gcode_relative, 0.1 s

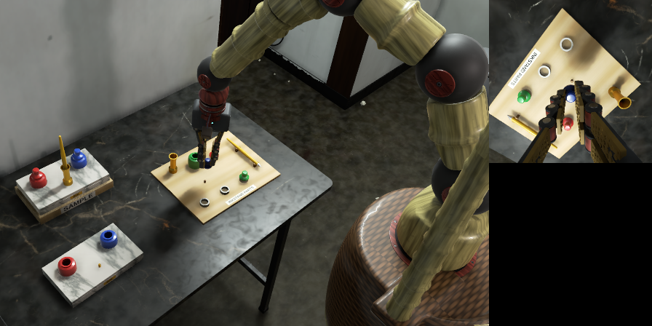R 603 150 856, 0 -1 -100, 69 73 0, 13. Base. Camera -182 818 1899, 49 -50 -71, -63 -77 11

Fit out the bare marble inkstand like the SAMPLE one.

G91 G1 X-1.7 Y24.2 Z0.3 A-0.2 B-0.4 C2.1 S6.1
